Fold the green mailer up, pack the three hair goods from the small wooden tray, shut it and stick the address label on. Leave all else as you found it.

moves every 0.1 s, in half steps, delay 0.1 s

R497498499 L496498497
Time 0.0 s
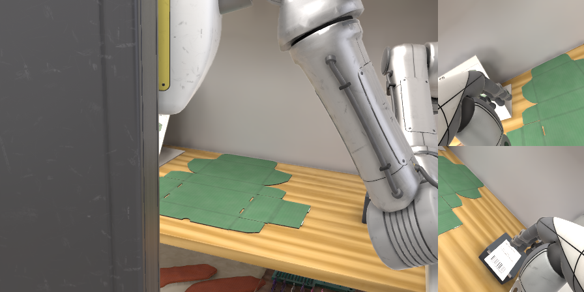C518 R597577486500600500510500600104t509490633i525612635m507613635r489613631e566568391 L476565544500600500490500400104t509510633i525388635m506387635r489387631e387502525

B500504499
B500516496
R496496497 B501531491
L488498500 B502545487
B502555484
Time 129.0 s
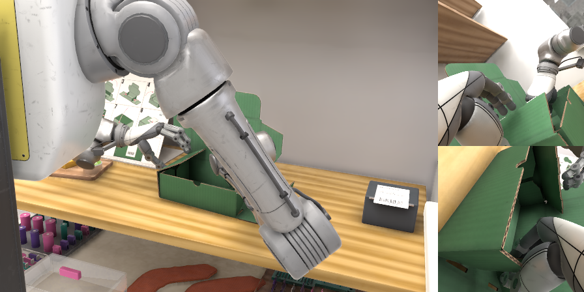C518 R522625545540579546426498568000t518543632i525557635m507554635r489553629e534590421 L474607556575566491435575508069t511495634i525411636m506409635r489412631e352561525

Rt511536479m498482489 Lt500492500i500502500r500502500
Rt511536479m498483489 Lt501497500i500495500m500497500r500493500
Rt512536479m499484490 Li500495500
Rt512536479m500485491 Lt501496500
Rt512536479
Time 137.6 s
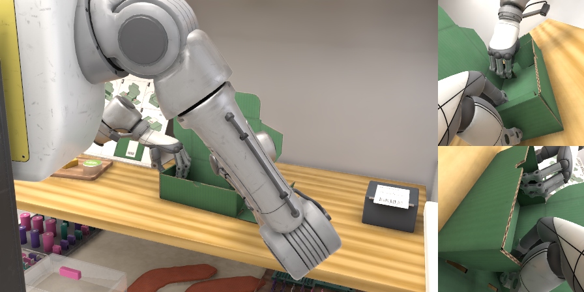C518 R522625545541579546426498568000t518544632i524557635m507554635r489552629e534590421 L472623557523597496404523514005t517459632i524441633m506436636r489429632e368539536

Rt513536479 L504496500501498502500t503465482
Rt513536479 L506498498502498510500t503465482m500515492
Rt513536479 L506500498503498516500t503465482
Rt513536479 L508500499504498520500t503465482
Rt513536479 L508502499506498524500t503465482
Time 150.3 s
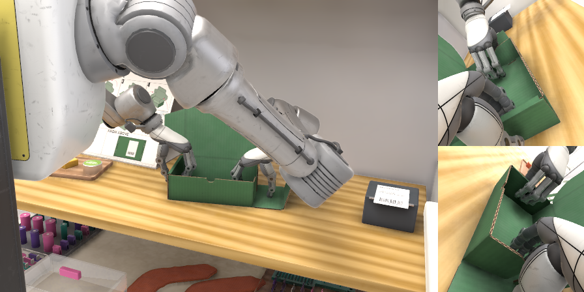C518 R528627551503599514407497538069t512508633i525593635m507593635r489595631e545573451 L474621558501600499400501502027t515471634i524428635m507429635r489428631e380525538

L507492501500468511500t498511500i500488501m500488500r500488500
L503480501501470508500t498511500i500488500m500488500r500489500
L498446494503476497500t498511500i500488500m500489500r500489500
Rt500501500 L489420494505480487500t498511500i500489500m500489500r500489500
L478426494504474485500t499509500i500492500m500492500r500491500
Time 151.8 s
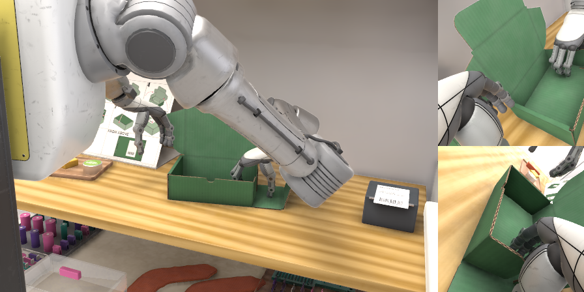C518 R528627551503599514407497538069t512508634i525593635m507593635r489595631e545573451 L459599559514599491435502424075t511495634i524404635m507404635r489403632e374489539

L464492511486466493500e458508503
L468492516487466495500e458512503
L475494517489468494500e464514503
L485498511e481510502
L495500504497494499500e494504501
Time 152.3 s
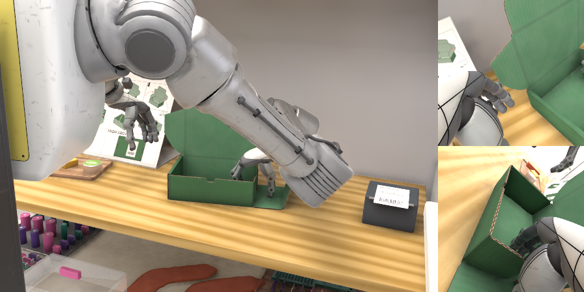C518 R527627551503599514407497538069t512508634i525592635m507593635r489595631e545573451 L451597563524596485459496409075t511495634i524404635m507404635r489403632e362491540

hold
hold
L500496526497486497500
L501492552492472492500e494518502
L508490569489466490500e499520503
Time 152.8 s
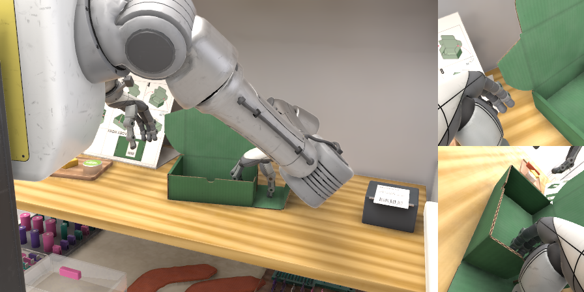C518 R527627551503599514407497538069t512508634i525593635m507593635r489595631e545573451 L451597566526595485466494406075t511495634i524404635m507404635r489403632e361492540

L519492570489466490500
L554494549492476492500
L579496516498486496500
L552496475
L508498448502498499500e500500500
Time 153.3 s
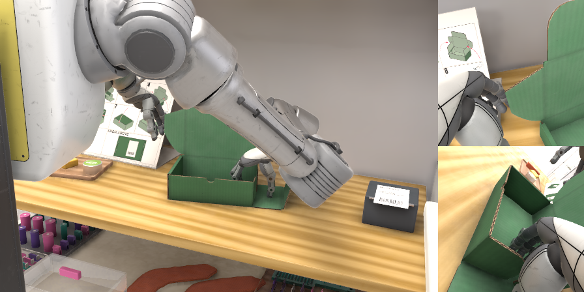C518 R527627551503599514407497538069t512508634i525592635m507593635r489595631e545573451 L463595577536592484485489402075t511495634i524404635m507404635r489403632e369496540

L491500434
L500502430
L521502432502500499500e499528503
L537502438506502499500i501503500e514536503
Rt500503500 L547506451511502500500
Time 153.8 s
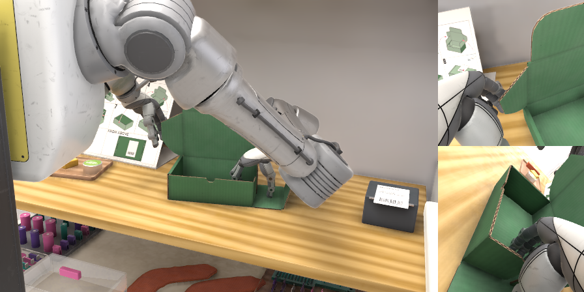C518 R527627551503599514407497538069t511507634i525592635m507593635r489595631e545573451 L464595561537592487487491401077t511495634i524400635m507403635r489403632e368498540

L552506469514502498500i502505501
L555508481516502497500i502506501
L554506494516502497500
Rt500502500 L550508505514502498500i502504500e548526495
L543506514514502496500e543520494
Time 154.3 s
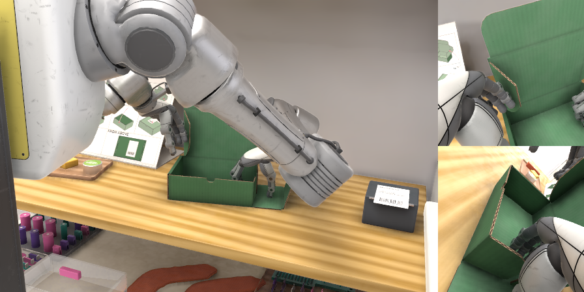C518 R527627551503599514407497538069t512508634i525593635m507593635r489595631e545573451 L477597556537593499486504401074t511495634i525406636m507404635r489403632e377506540

L535504520510502498500i501499500e533516495
L526502524i501498500
L516502517502500499500i501497500
L501500508i501496500
L467496484494500501500
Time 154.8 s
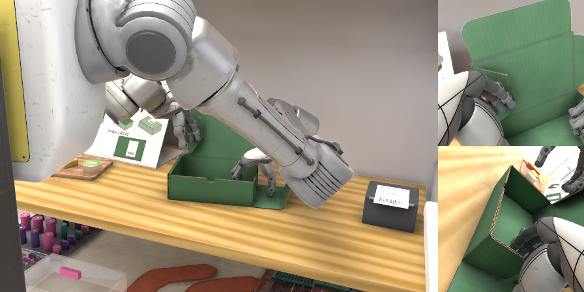C518 R528627551503599514407497538069t512508634i525593635m507593635r489595631e545573451 L484597561538592504486510402074t511495634i526407636m507404635r489403632e385509538

L431494467486500502500i500496500e442472512
R498520496 L406492475477500503500e420460513
Re490508502 L402492495476500504500i499497499e414460509
L433494505484500503500i499499500e441472504
L472500501492500501500i499501500e474492500
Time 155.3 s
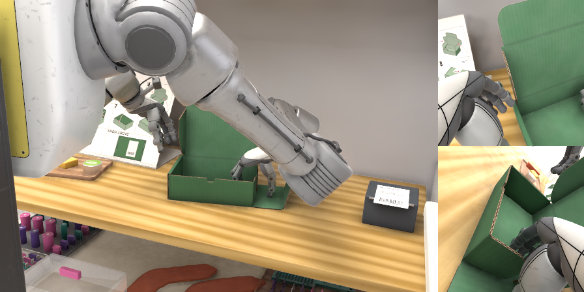C518 R527627551503599515407497538069t512507634i525593635m507593635r489595631e544572451 L465596556537593491486496401076t511495634i525402635m507404635r489403632e370503540

L498496501e496496500
Le500500500
hold
hold
L495460498502502499500e497466497
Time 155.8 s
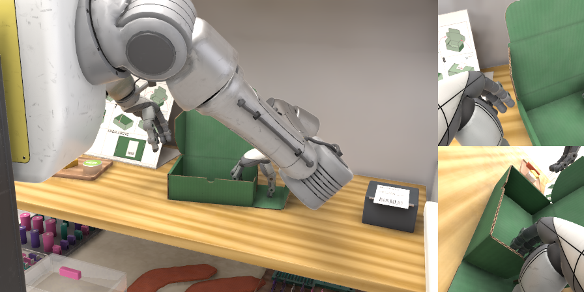C518 R528627551503599514407497538069t512508634i525593635m507593635r489595631e545574451 L464595556537592489486494401075t511495634i525403636m507404635r489403632e367501541

L492416497506502499500e484428494
L493392499508502499500e486412489
L496398506507502501500
L506414534506500508500
L521434563505500515500
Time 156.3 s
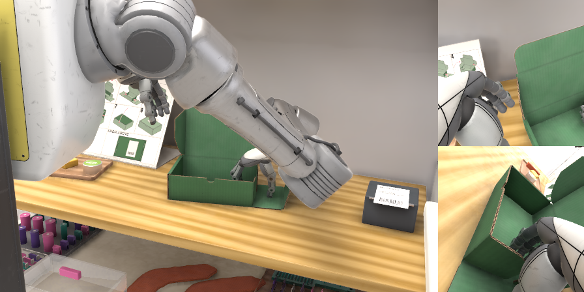C518 R528627551503599515407497538069t512508634i525593635m507593635r489595631e545573451 L463574557536593494485499401075t511495634i525403636m507404635r489403632e364486539

L532452584504500520500e568436477
L542464586503500523500e591448474
L564474562503500523500e615462468
L590484531506500524500
L605494500506500524500
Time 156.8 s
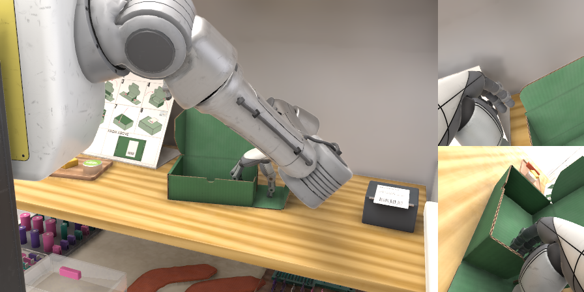C518 R527627551503599514407497538069t512508634i525593635m507593635r489595631e545573451 L474564575519598496484499401075t511495634i525403636m507404635r489403632e382470532

L608500482505500522500
L606502474507500521500e629534451
L598504469506500519500e618540446
L560504452503500512500e576516458
L516504436
